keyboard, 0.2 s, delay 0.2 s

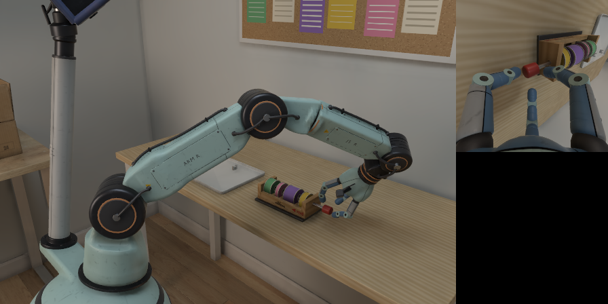R 290 569 993, -41 80 43, -10 -51 86, 43, tips 0 -30 146, 26 15 146, -25 15 146. Base. Camera 629, -1 37 93, 100 2 0

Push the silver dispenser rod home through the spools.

> a9 w11 i1 j1
